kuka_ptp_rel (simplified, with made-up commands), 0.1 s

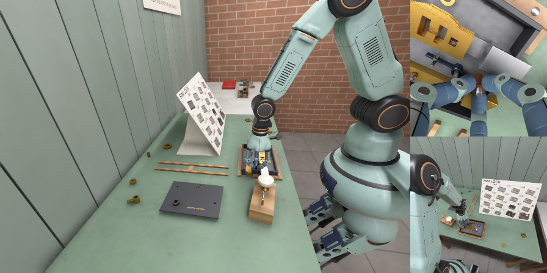R joints -7 18 129 1 24 -84, 351 49 40, 1 2 -100, 0 100 2, 8, tips 0 -12 146, 11 6 147, -11 6 147. Torso joints 274. Base. Camera 411 672 524, 20 -85 -49, -98 -20 -6

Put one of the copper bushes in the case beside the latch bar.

PTP_REL {A1 -0.03, A2 -0.12, A3 0.39, A4 -0.12, A5 -0.65, A6 0.13}
GRIP(0.0)
